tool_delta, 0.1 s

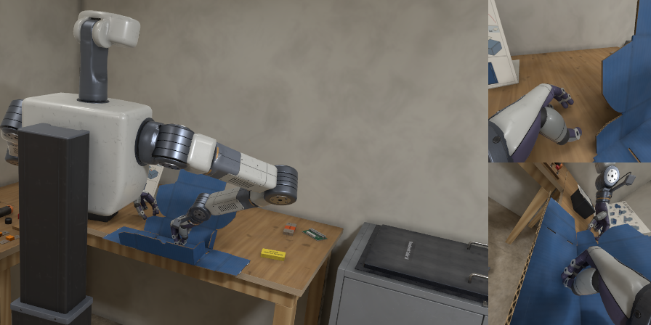R -148 761 1653, 7 98 20, -75 -8 66, 0, tips 15 41 124, 23 48 125, 6 50 125, -10 41 60, -21 40 55. L -295 739 1856, 56 77 -32, -49 0 -87, 50, tips 15 -15 125, 24 -79 125, 6 -79 125, -10 -40 66, -21 -39 60. Base. Camera 1630, 3 26 97, 99 -10 0

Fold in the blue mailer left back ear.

R502497508501500500500t502513495i498495498m499494497r500500501l501500500 L499497503500499500501t500500500i500500500m500500500r500500499l500500500 B500500500
